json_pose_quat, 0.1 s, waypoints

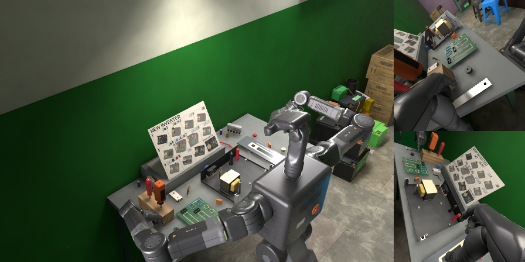R 355 -440 273, 0 0 -100, 76 65 0, 49, tips 15 3 124, 15 90 125, 6 44 75, -10 40 66, -22 39 59. L 440 333 51, -1 5 -100, -7 100 5, 71, tips 15 11 123, 15 -105 124, 6 -43 74, -10 -40 66, -21 -39 60. Base. Camera -497 940 1375, 59 -56 -57, -69 -72 -1
{"right": {"position": [0.355, -0.440, 0.273], "rotation": [0.000, 0.417, 0.909, 0.000], "gripper": 0.049, "thumb": [0.015, 0.003, 0.124], "index": [0.015, 0.090, 0.125], "middle": [0.006, 0.044, 0.075], "ring": [-0.010, 0.040, 0.066], "little": [-0.022, 0.039, 0.059]}, "left": {"position": [0.440, 0.333, 0.051], "rotation": [0.002, 0.037, -0.999, -0.027], "gripper": 0.071, "thumb": [0.015, 0.011, 0.123], "index": [0.015, -0.105, 0.124], "middle": [0.006, -0.043, 0.074], "ring": [-0.010, -0.040, 0.066], "little": [-0.021, -0.039, 0.060]}, "base": [0.000, 0.000, 0.000]}

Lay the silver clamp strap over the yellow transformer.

{"right": {"rotation": [0.000, 0.418, 0.908, -0.003], "gripper": 0.050, "ring": [-0.010, 0.041, 0.066], "little": [-0.021, 0.039, 0.060]}, "left": {"position": [0.441, 0.317, 0.044], "rotation": [-0.002, 0.041, -0.999, -0.024], "gripper": 0.054, "thumb": [0.015, -0.001, 0.124], "index": [0.015, -0.093, 0.125], "little": [-0.021, -0.040, 0.059]}, "base": [0.000, 0.000, -0.001]}
